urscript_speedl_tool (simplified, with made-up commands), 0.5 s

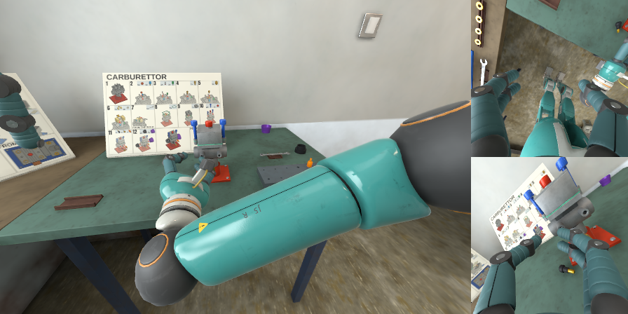R -107 192 332, -14 -1 99, 81 57 12, 24, tips 0 -21 146, 12 20 147, -12 20 146. L -275 61 132, 1 100 1, 87 -1 49, 95, tips 0 56 146, 12 -55 147, -12 -56 147. Base. Head -9 29. Camera 282, 0 48 88, 100 0 0

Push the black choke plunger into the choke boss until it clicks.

right: speedl(in_tool([0.000, -0.001, 0.011, 0.00, 0.00, 0.00]), a=5)
right: rq_move(206)
right: set_thumb([0.000, 0.000, 0.000])
right: set_index([0.000, 0.000, 0.000])
right: set_middle([0.000, 0.000, 0.000])
left: speedl(in_tool([0.000, 0.000, 0.000, 0.00, 0.00, 0.00]), a=5)
left: rq_move(64)
left: set_thumb([0.000, 0.000, 0.000])
left: set_index([0.000, 0.000, 0.000])
left: set_middle([0.000, 0.000, 0.000])
set_base([0.000, 0.000, 0.000])
set_head([0.00, 0.00])
